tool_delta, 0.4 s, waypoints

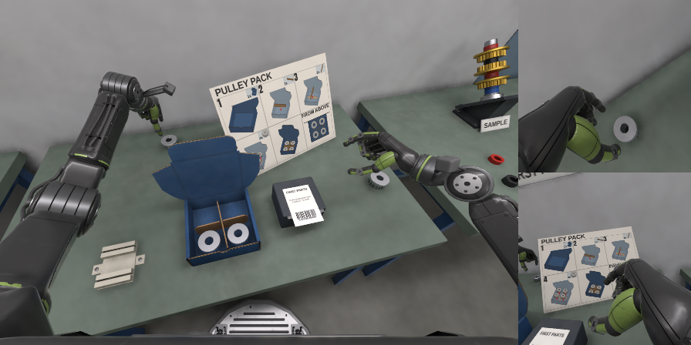R 232 402 369, -77 60 21, -2 -35 94, 39, tips 15 9 124, 15 84 125, 6 44 74, -10 40 66, -21 39 59. L -336 473 580, 1 100 0, 24 0 -97, 40, tips 15 -9 124, 15 -84 125, 6 -44 74, -10 -40 66, -21 -39 59. Base. Head 0 52. Camera 580, 0 78 62, 100 0 0

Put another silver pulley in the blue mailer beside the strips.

R500500500500500500500t500500500i500500500m500500500r500500500l500500500 L501493533500500500509t500506500i499494500m500500500r500500500l500500500 B500500500
